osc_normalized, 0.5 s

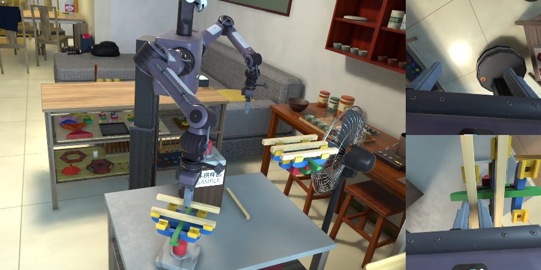R 236 -705 195, 0 0 -100, -10 -99 0, 14. L 398 330 177, 0 0 -100, 0 -100 0, 110. Base. Camera 349 -1644 854, -9 91 -41, 98 14 10

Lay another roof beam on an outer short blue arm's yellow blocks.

[0.001, 0.003, -0.011, 0.000, 0.000, 0.000, 1.00, 0.000, 0.000, 0.000, 0.000, 0.000, 0.000, -1.00, 0.000, 0.000, 0.000]
